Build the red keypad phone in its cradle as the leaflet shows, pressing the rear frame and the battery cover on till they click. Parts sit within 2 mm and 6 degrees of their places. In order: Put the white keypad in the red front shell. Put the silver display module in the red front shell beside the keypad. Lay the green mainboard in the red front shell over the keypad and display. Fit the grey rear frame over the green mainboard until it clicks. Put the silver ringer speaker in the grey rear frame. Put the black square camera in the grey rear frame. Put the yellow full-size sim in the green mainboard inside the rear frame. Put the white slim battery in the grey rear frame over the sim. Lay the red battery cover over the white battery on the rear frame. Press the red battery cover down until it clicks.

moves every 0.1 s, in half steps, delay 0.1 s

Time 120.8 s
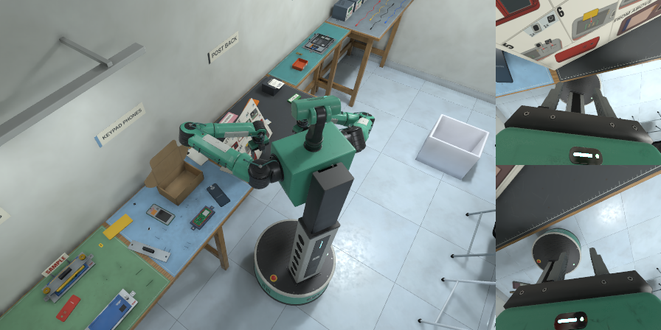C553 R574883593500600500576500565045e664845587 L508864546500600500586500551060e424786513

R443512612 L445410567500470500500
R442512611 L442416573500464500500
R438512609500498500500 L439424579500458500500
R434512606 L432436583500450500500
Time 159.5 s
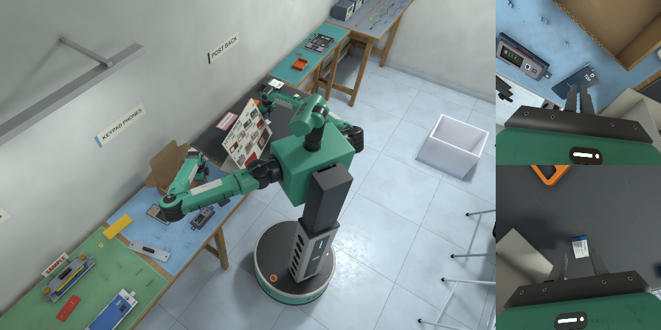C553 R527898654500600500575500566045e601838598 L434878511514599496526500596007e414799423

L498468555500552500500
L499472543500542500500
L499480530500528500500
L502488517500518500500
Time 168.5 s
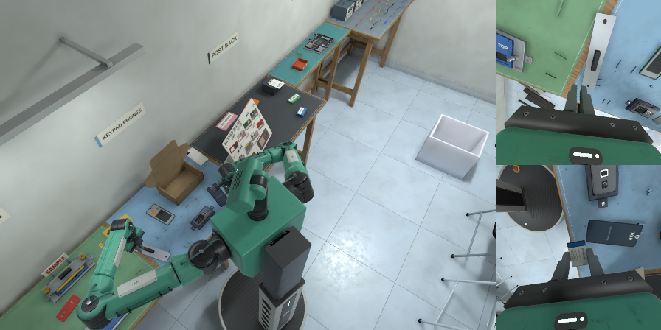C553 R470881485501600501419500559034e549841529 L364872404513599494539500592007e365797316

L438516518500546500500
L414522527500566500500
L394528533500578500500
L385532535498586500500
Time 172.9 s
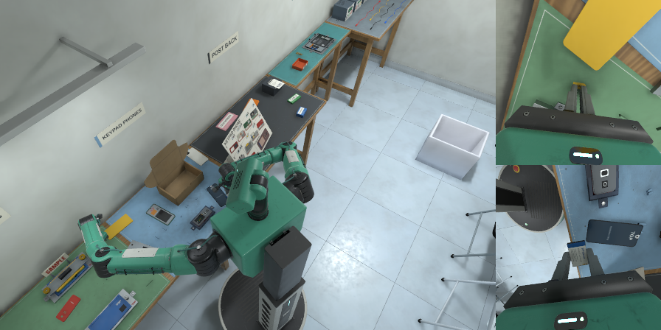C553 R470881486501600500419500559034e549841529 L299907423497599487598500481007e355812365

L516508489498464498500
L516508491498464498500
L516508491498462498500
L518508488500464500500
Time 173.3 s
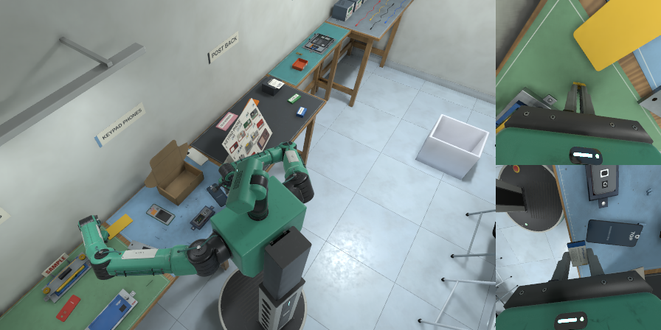C553 R470881485501600501419500559034e549841529 L301907421501599487599500512007e355812363

L518508488500464500500
L518506488498464498500
L516506491498462498500
L516506491498462498500
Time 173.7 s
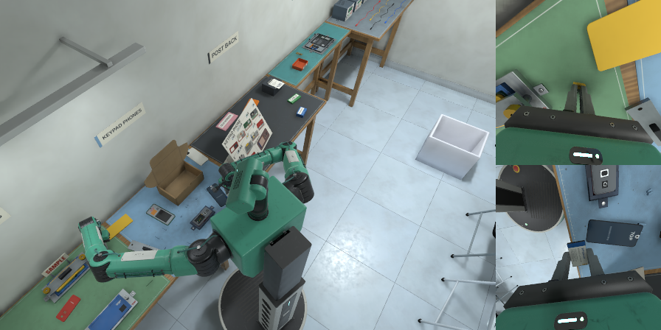C553 R470881485501600501419500559034e549841529 L304907420504599488594500534007e355812361

L518506490500464498500
L518508490500464500500
L518506490498464500500
L518506490498462498500
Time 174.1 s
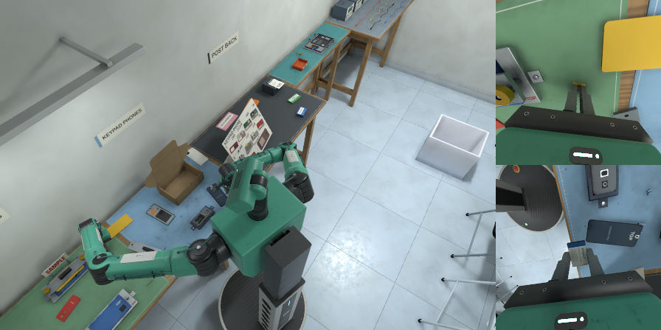C553 R470881485501600501419500559034e549841529 L307907419508599490579500561007e355812357

L517508493500464498500
L517508493500464498500
L519508492498462498500
L519506494498462500500
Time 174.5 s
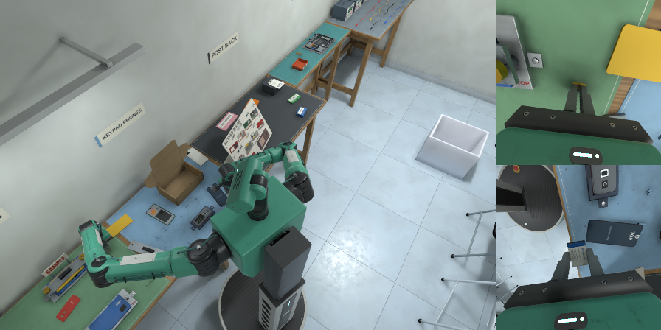C553 R470881485501600501419500559034e549841529 L309907418511599492560500580007e355812355

L520506498500464500500
L518508500500464498500
L519508502500464498500
L519508502500464498500
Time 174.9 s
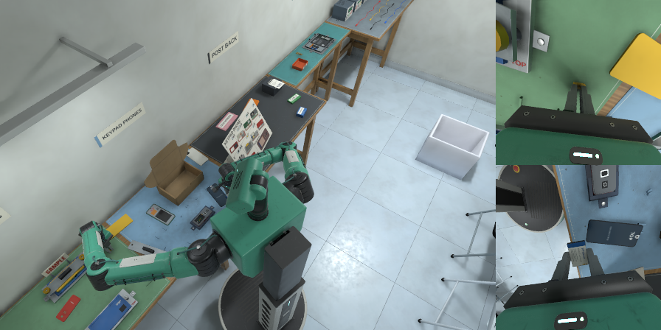C553 R470881485501600501419500559034e549841529 L312907418512599496537500593007e355811352

L517506505500464498500
L518508507500464498500
L516508509500462498500
L516506509500462498500
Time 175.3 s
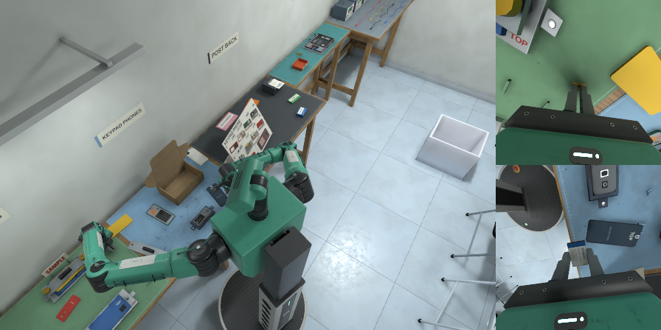C553 R470881485501600501419500559034e549841529 L314907420513599499510499599007e355811350

L514506511500464500500
L514506511500464500500
L513506512500464498500
L513506512500464498500
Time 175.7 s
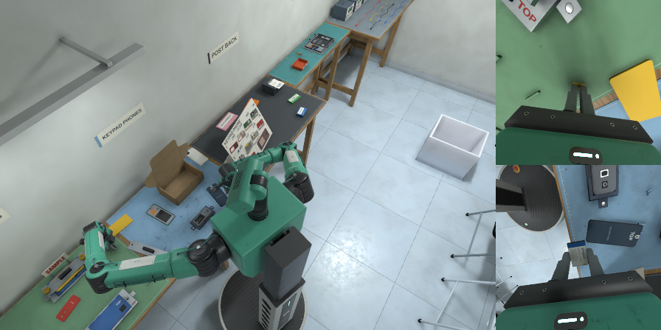C553 R470881485501600501419500559034e549841529 L316907422513599502484500599007e355811350

L513506514500464500500
L513506514500462500500
L511506512502462498500
L511506512502464498500
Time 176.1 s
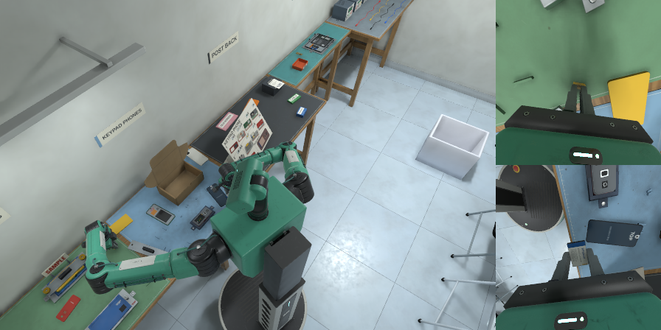C553 R470881485501600501419500559034e549841529 L318907425512599506458500591007e355811349

L513506512500464500500
L513506514500464500500
L511506512502464500500
L511506512502462500500
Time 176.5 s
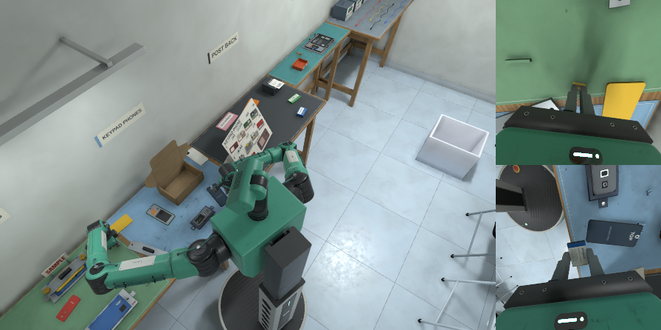C553 R470881485501600501419500559034e549841529 L319907427510599509436500577007e355811349

L511506512500464500500
L510506510500472498500
L508506509502480498500
L507506505502488500500
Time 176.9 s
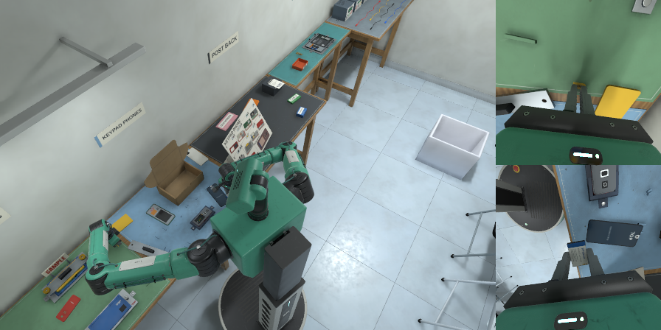C553 R470881485501600501419500559034e549841529 L320907429508599511421500561007e355811348

hold
hold
L506508501500500498500
hold
hold
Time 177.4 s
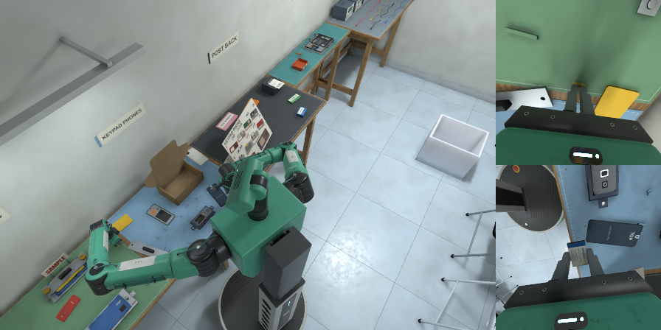C553 R470881485501600501419500559034e549841529 L320907429508599511420500560007e355811348

L507508503
L507508505
L510508508
L513506512
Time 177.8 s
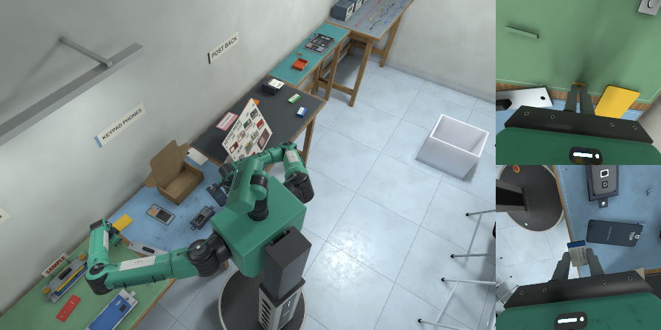C553 R470881485501600501419500559034e549841529 L321907430508599511420500560007e355811349

L515506513
L515506513
L513506512500498500500
L510506508
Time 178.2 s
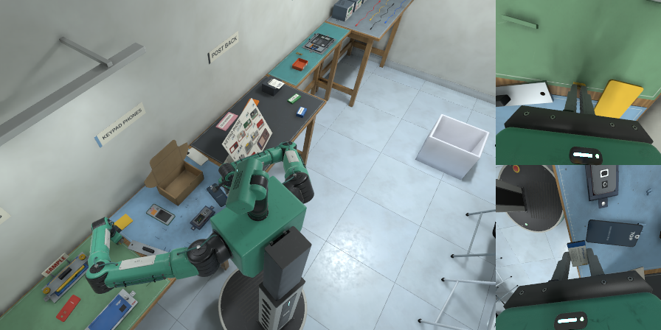C553 R470881485501600501419500559034e549841529 L322907432508599511420500560007e355811350

L509506506
hold
hold
L504506501
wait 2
L502494500500500500500
L504490501
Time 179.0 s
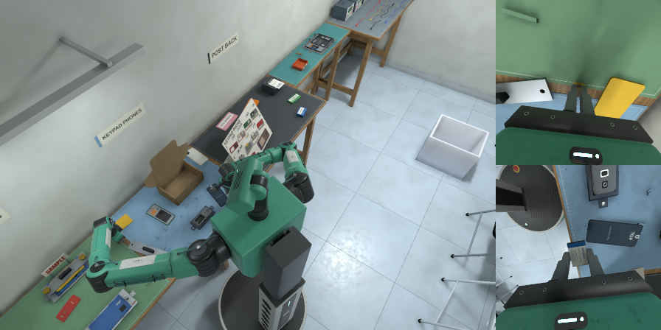C553 R470881485501600501419500559034e549841529 L323907433508599511419500559007e355811350

L502490500493500505500
L502494498486500511500
L501496496477500517500
L499496496470500522528
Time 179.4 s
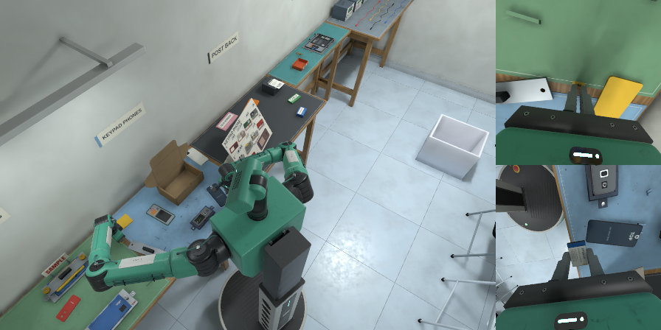C553 R470881485501600501419500559034e549841529 L323906433503600503419500559007e355810354

L497494496468500525500
L499496496470500522500
L501496496475500517500
L501498496480500514500
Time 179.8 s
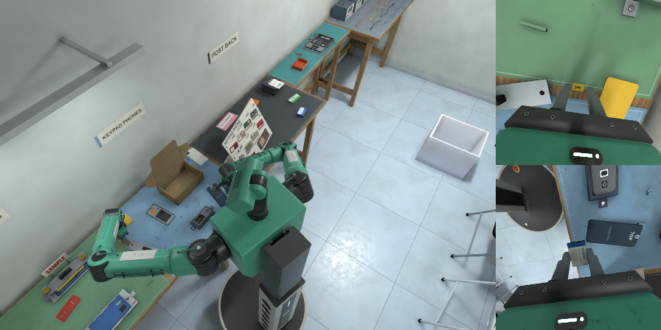C553 R470881486501600501419501559034e549841529 L322906432486597481419500559035e354809363

L499498496488500511500
L502500498491500506500
L502504500496500503500
L502510500
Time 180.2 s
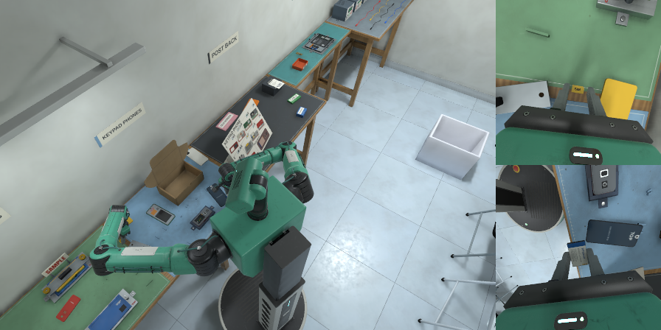C553 R470881485501600501419500559034e549841529 L322906431480594472419500559035e354809367

hold
hold
hold
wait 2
L504502499500500500488
